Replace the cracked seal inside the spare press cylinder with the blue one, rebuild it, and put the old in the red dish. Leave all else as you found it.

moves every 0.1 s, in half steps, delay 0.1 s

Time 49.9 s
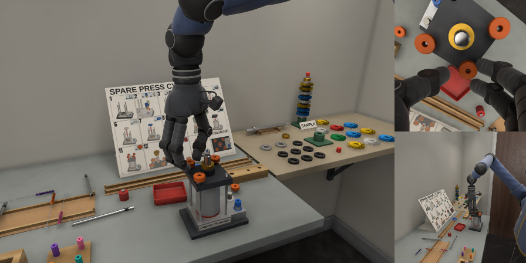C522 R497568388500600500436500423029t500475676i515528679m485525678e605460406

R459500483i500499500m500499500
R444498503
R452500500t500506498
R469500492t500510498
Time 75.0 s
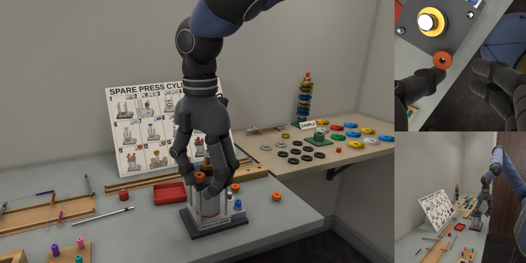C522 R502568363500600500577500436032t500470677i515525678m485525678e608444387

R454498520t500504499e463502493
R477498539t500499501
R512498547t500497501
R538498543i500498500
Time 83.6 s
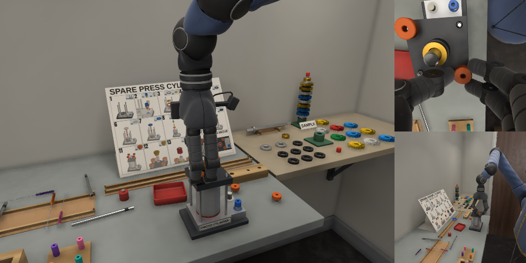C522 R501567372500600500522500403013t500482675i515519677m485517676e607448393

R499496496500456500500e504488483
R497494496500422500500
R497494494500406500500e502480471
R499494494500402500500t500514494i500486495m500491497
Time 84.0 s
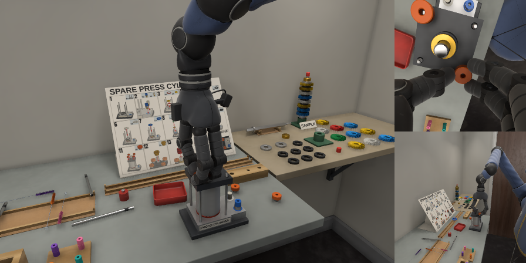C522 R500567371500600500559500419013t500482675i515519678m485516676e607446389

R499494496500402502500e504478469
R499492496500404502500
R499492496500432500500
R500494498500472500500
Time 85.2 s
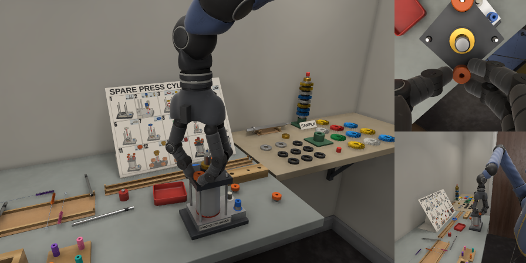C522 R501567371500600500584500445018t500479676i515520678m485518677e608443385

R499498496500596500500
R500498498500594498500t500499500i500498500m500500501e495520527
R500500500500566498500i500496500m500498501
R498500500502530500500
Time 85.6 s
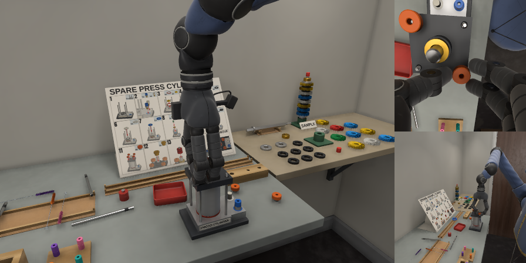C522 R501567371500600500529500404019t500478676i515520678m485519677e608447391

R498498500502506500500t500501500i500499500m500501500
R498498498500494500500t500508498i500495498m500496498
R498498498500462500500t500514495i500490496m500490496
R497496496500426500500t500515494i500488495m500488496e501484478
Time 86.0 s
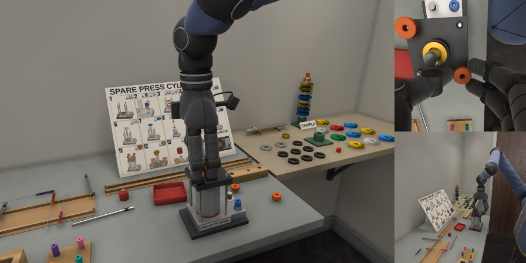C522 R501567372500600500527500404015t500480676i515518678m485518677e607448392

R497494494500408500500i500488495
R497494494500404500500t500514494i500487495m500489496e502480471
R497492496500404500500
R499492494500404500500e504480467
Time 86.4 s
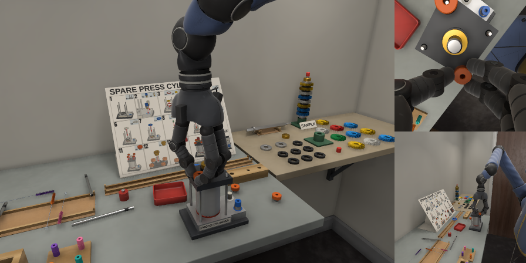C522 R500567371500600500582500443013t500481675i515517677m485516677e607444387

R499492496500426500500e505484475
R499492496500464500500e502492488
hold
hold
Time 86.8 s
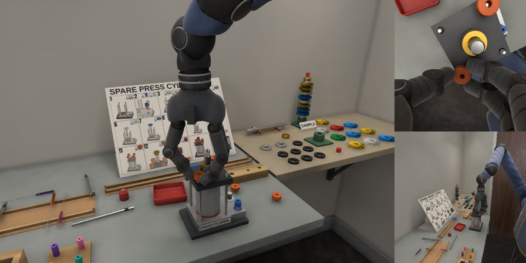C522 R500567371500600500599500483013t500481675i515517677m485516677e607441381

R500494498500504502500t500511496i500490497m500492497
R500496498500514500500t500504499i500497499m500497499
R500498498502544500500t500499500i500501500m500501500
R500498498502576500500t500498500i500503500m500502500e499516524
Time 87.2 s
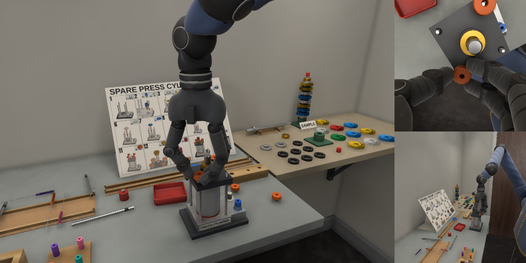C522 R501567371500600500597500474014t500480676i515517678m485517677e608441382

R502498498500592500500
R502498498500596500500e498520531
R500500498500596498500
R498500498500594498500t500499501i500498501m500499501e495520527
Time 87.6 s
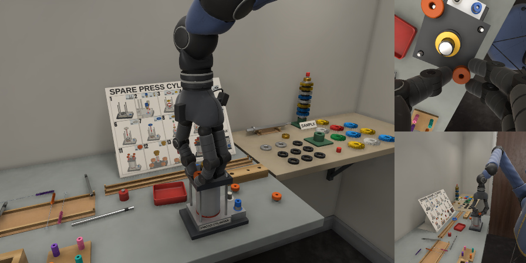C522 R501567371500600500558500419018t500478676i515520678m485518677e608445388

R498500500500566500500t500501500i500499500m500500501
R500498500502530500500t500508497i500494498m500495498
R500498500500506500500t500515494i500489496m500490496
R498498498500492500500t500514494i500488495m500489495
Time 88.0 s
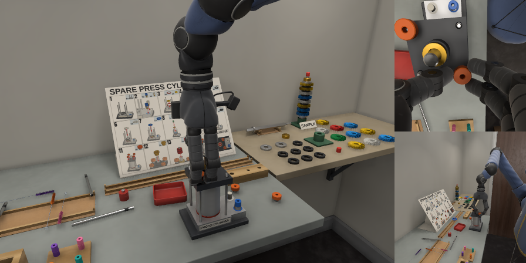C522 R501567372500600500522500402015t500480675i515518678m485517678e607448392

R498496498500462500500t500512496i500490497m500490497
R497494496500426500500e499482478
R497494494500408500500t500512495i500489496m500489496
R497494494500404500500t500513494i500488495m500488495
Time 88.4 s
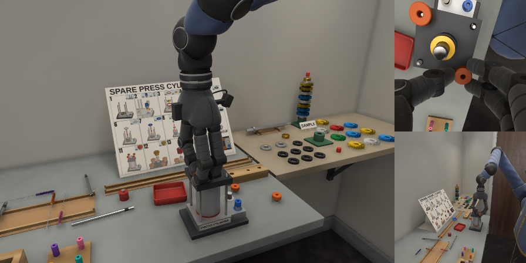C522 R501567372500600500557500418013t500482675i515518678m485517678e607446390

R497494496500404500500e502480467
R499494494500404500500t500514494i500487495m500487495
R499496494500426500500i500488496
R499498496500464502500
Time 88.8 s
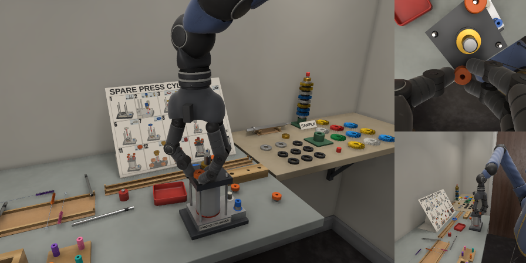C522 R500566371500600500597500474012t500482675i515517677m485516677e607441383

hold
hold
hold
hold
hold
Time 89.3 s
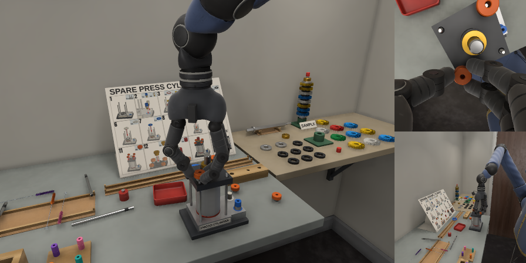C522 R500566371500600500599500483012t500482675i515517677m485516677e608441382

R497498496
hold
hold
hold
R498484498
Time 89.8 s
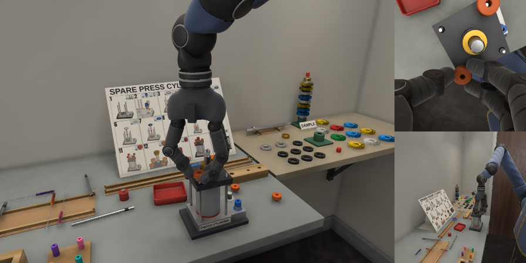C522 R500566371500600500599500483012t500482675i515517677m485516677e608441382

R498466498e510488481
R501442506
R503428520500502500500
R507434554500510498500
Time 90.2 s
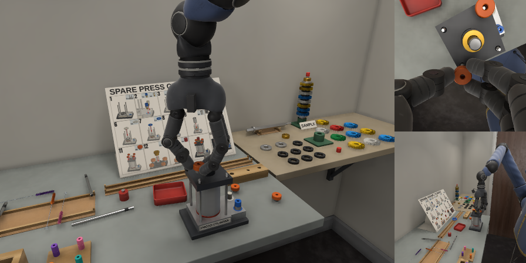C522 R500560371499600500599501483012t500482675i515517677m485516677e611438378

R511452585500518498500
R514482605500522500500e513504510
R517508611502522500500
R516534605502522498500
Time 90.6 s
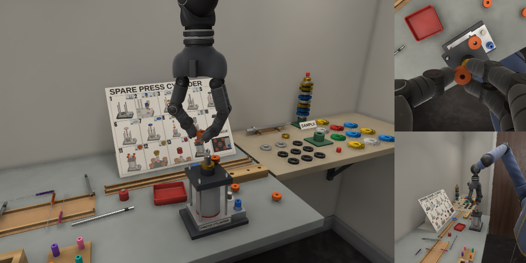C522 R503549388499600499596500472012t500482675i515517677m485516677e616437378

R512558593502522500500
R509582569504514499500
R508600545504506499500e481538555
R503612520e475542556
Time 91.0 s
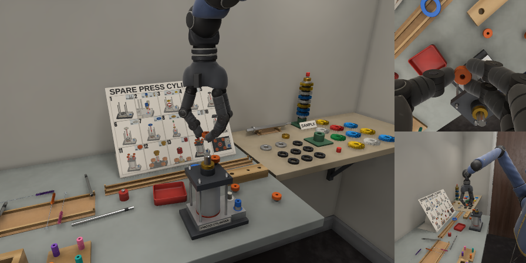C522 R506561409500600499591500459012t500482675i515517677m485516677e614444388

R501616504e473546556
R500612498e471548554
R499600494e472546548
R499578494e477538539
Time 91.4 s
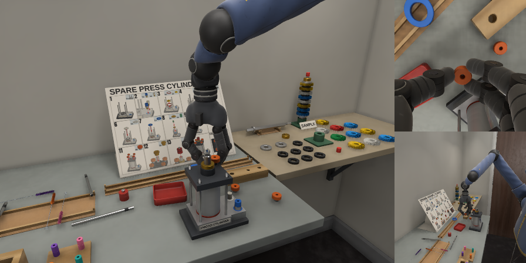C522 R506586412500600500591499458012t500482675i515517677m485516677e608453399

R499556496e484530528
R499536496e488520520
R499522496t500511496i500490496m500491497
R500508498t500504499i500497499m500497499
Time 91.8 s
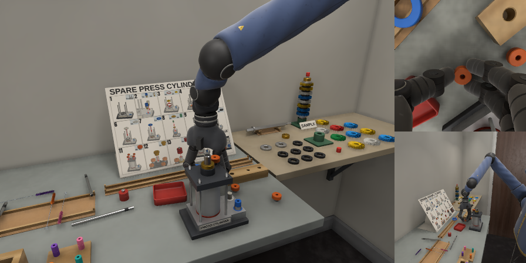C522 R506600412500600500591500458012t500482675i515517677m485516677e604459405

Rt500499500i500501500m500501500
Rt500498500i500502500m500502500
Rt500497500i500503500m500503500
Rt500497500i500504500m500503500
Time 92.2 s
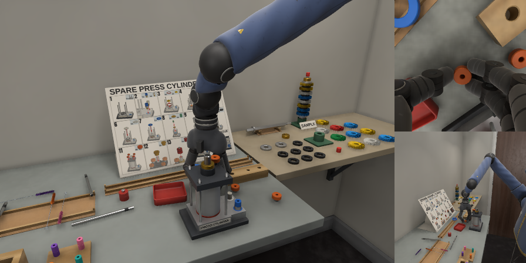C522 R506601412500600500591500458016t500480676i515519678m485518678e604460406

Rm500503500
Ri500503500m500504500
Rt500498500i500502500
Ri500502500
Rt500498501
Rm500501500
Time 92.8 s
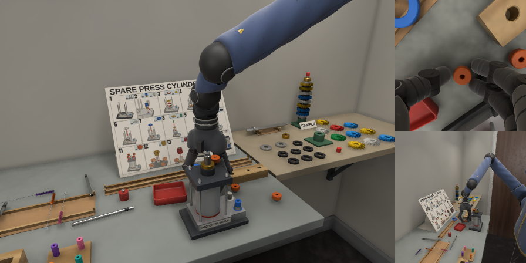C522 R506601412500600500591500458027t500474676i515524678m485524678e604460406

hold
Rt500499500
hold
R500496498
R500484498
R500466498
R497442496
R497422496e520468469
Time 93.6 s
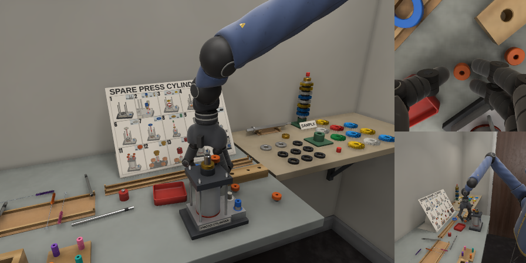C522 R507597412500600500591500458028t500474676i515524678m485524678e605458405

R498400498e524460456
R498386498e528456450
R499382496e525458448
R501384490500498498500e521458447
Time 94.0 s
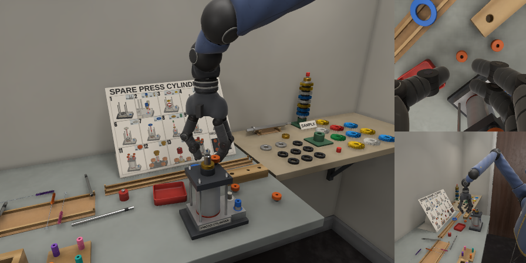C522 R506574412499600500591501458028t500474676i515524678m485524678e611450395

R504408457500484498500e521462447
R508436424500472500500e524466450
R513470412500466500500e521476463
R512494420500468498500e514486480
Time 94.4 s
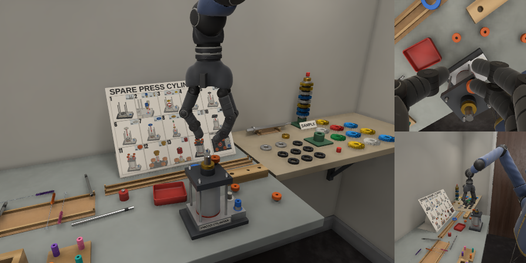C522 R508557401499600501596501471028t500474676i515524678m485524678e618441383

R507516447498480498500e504500499
R501524474
R501518490
hold
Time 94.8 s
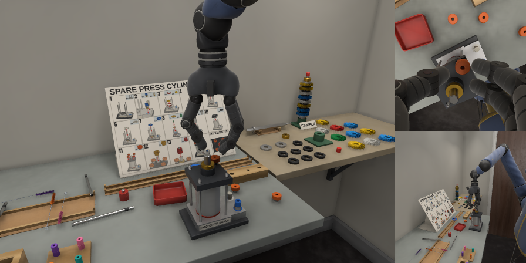C522 R510560391500600500599500483028t500474676i515524678m485524678e619439381

hold
hold
R499512496
R501526496
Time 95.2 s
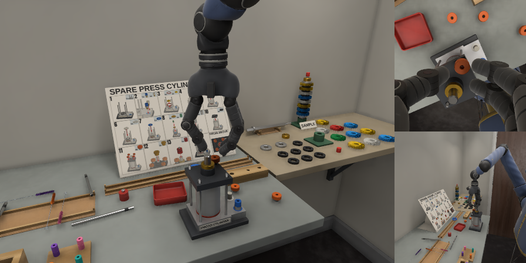C522 R510561391500600500599500483028t500474676i515524678m485524678e619440382

R502530498
R502526498
R499514496
R499502496
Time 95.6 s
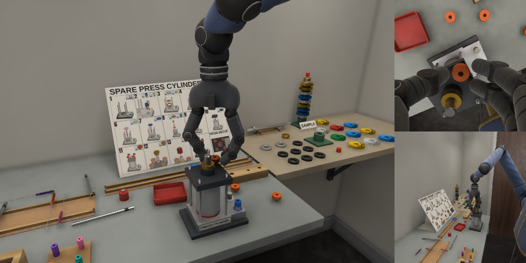C522 R510567391500600500599500483028t500474676i515524678m485524678e618442385

hold
hold
R482502531e480504505
R471504558
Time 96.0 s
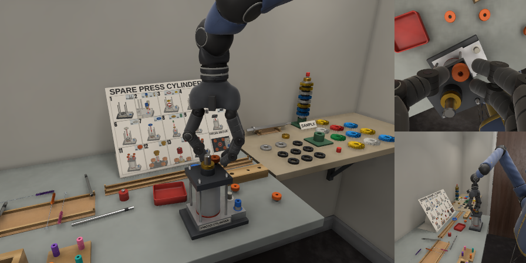C522 R510567392500600500599500483028t500474676i515524678m485524678e618442385

R501502538m500499500
R536502501m500489498
R537498461m500490498
R518496439m500497500
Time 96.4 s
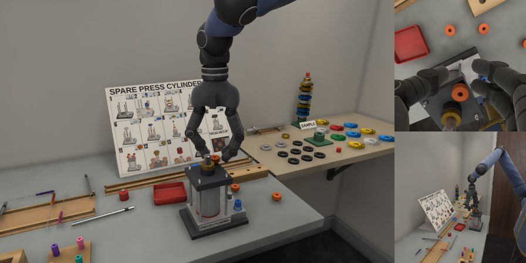C522 R513568397500600499598500483029t500474676i515524678m485525678e619443387

R505496445m500500501e505492489
R503500459t500505499
R487500490t500509498m500501500
R466500521t500509498
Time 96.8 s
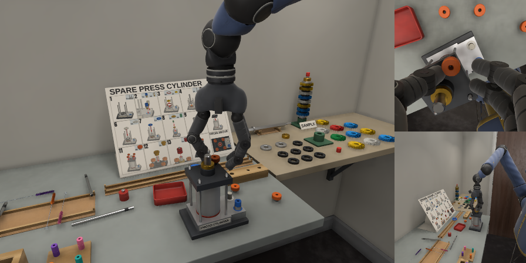C522 R513568388500600501599500483033t500469677i515524678m485524679e621441385

R466500547t500507499
R479498555t500501500
R485496542t500498500e486504504
R487498524m500491498
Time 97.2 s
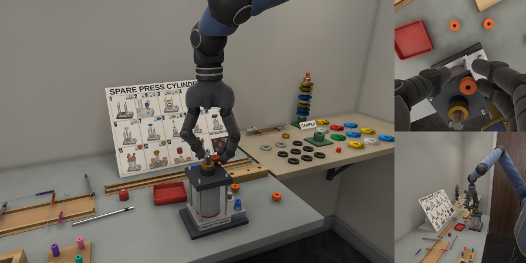C522 R508568397500600499598499483030t500476676i515524678m485534680e615443387

R512498500t500498500m500488497
R540498483m500486497
R537496459m500488497
R518496441m500497499
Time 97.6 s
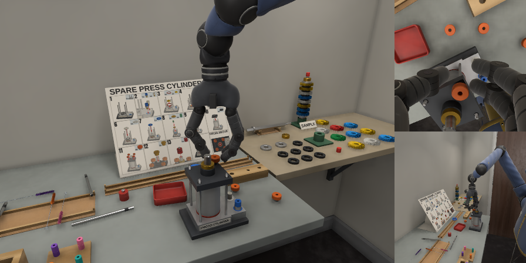C522 R513568397500600500599500483027t500474676i515524678m485523677e619443386

R507498447m500503501e507494491
R503500461
R487500490t500509499
R466500519t500509498
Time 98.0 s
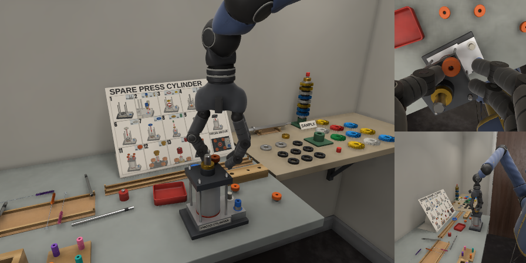C522 R513568388499600501599501483033t500469677i515524678m485523678e621441384

R466500545t500507499m500501500
R479500555t500502500
R485498542t500499501e486504504
R487498524t500497500m500491498e488502500
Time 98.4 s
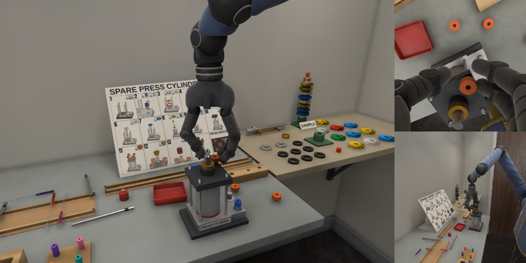C522 R508568397500600499598499483030t500476676i515524678m485534680e615443386

R512498500t500498500m500488498
R540498483m500486497
R537496459m500489497
R518496441m500497499
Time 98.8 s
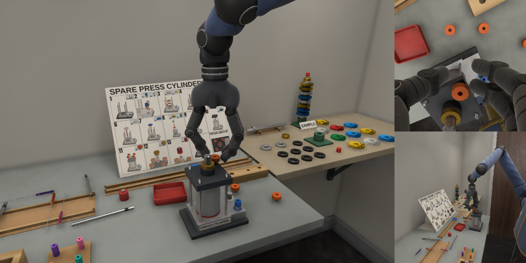C522 R513568397500600500599500483027t500474676i515524678m485522677e619443386

R505498447m500503501
R503500459e501494492
R487500490t500508498
R468498518t500509498
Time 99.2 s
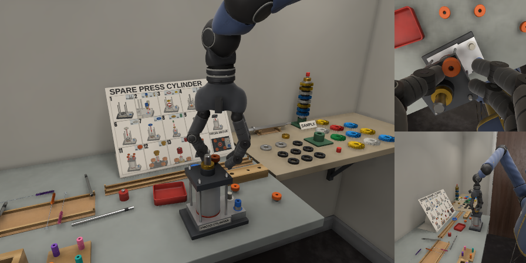C522 R513568388500600500599501483033t500469678i515524678m485523678e621441384

R466500545t500507498m500501500
R479500555t500501500
R485498542t500498501
R487498524m500491498
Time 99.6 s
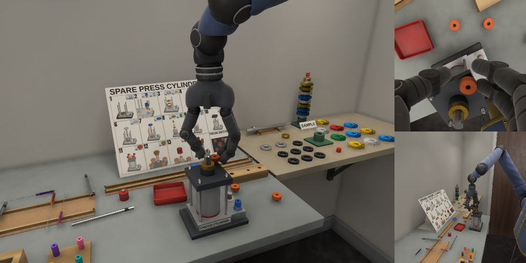C522 R508568397500600499598499483030t500476676i515524678m485534680e615443386

R512498502m500488498
R540496483m500486497e542492494
R537496457m500489498e539490489
R518496441m500498500
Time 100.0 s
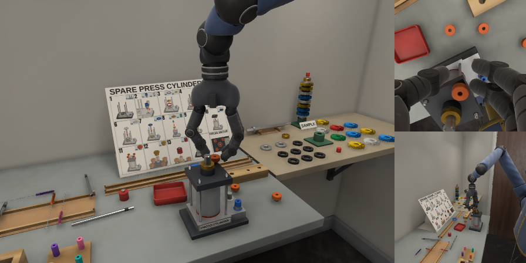C522 R513568397500600500599500483027t500474677i515524678m485522677e619442386

R505498447m500503501
R503500461
R487500490t500508498
R466500519t500509497
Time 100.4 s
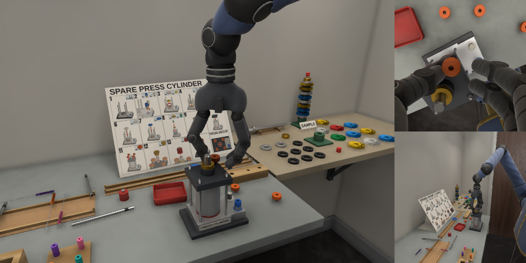C522 R513567388500600501599501483033t500469678i515524678m485523678e621441384

R468500545t500507498m500501500
R479498555t500501500e479506507
R485496542t500498501
R487498524m500491498
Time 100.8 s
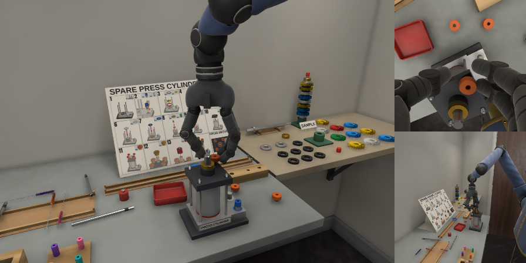C522 R508567397500600499598499483030t500476676i515524678m485534680e615442386

R512498502m500488497
R538496483m500486497
R525494460m500489497
R495492448m500498500
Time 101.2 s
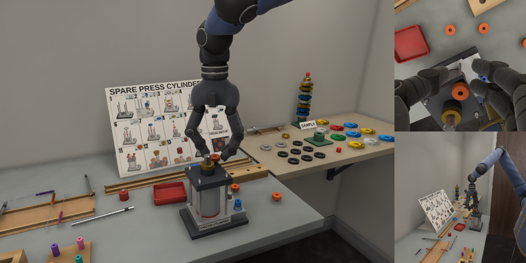C522 R512567397500600500599500483027t500474677i515524678m485523677e619442386

R483494462m500503501
hold
hold
R502498498
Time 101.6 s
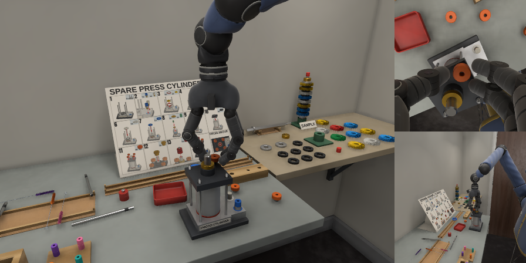C522 R510567391500600500599500483027t500474677i515524678m485524678e618442385

hold
hold
R482502531e480504505
R471504558e469508508
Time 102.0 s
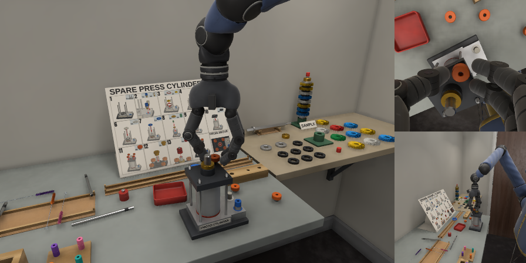C522 R510567392500600500599500483027t500474677i515524678m485524678e618442385

R501504538
R536502501m500488498
R539496461m500490498
R518494439m500497499
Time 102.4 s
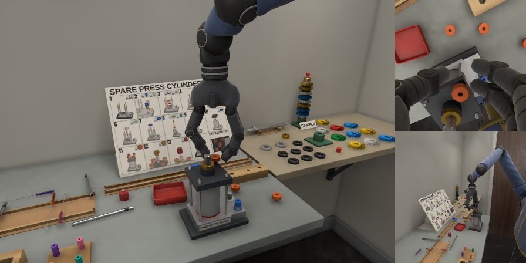C522 R513568397500600499598500483028t500474677i515524678m485525678e619442386

R505496445m500501500
R503500461
R487502490t500509498e482500498
R466500519t500510497
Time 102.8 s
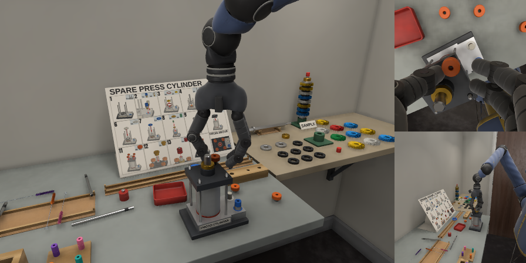C522 R513567388499600501599501483034t500468678i515524678m485524678e621441384

R466500545t500508498
R479500555t500501500
R485498542t500498501
R487498524t500497501m500490498
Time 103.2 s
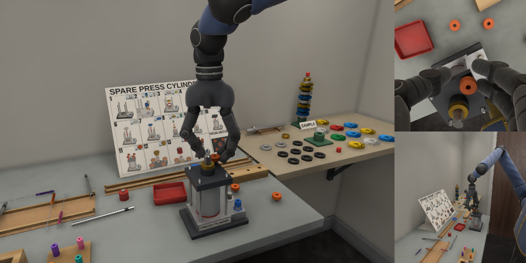C522 R508567397500600499598499483030t500477676i515524678m485534680e615442386

R512498500m500487497
R540498483m500486497e542492494
R537496459m500489498
R518496441m500497500
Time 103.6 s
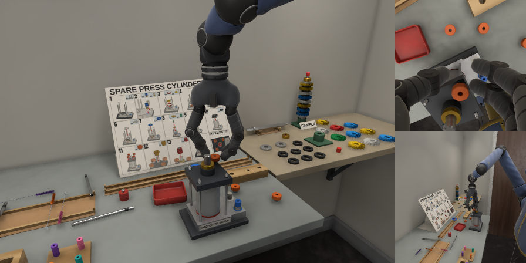C522 R512567397500600500599500483026t500474677i515524678m485522677e619442386

R507498447m500502501
R505500461m500504501
R493498491t500508498
R478496517t500509498
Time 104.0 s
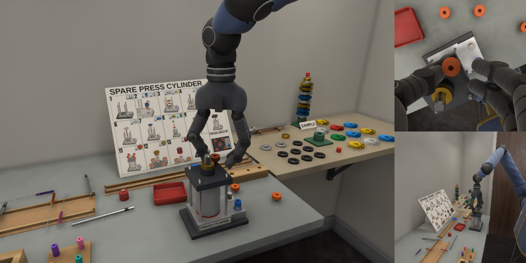C522 R513567388499600501599501483033t500468678i515524678m485523678e621441384

R478496519t500508498
Rt500506498m500501500
Rt500499500
hold
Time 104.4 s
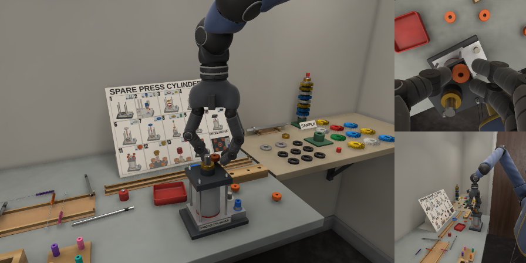C522 R510567391500600500599500483025t500477676i515524678m485524678e618442385

R498498498500504500500t500498501i500497500m500497500
R498500498500528500500t500503499i500497499m500497499e499504506
R498500498502554500500t500510497i500493498m500493498
R498500498502566500500t500502500i500499500m500499500
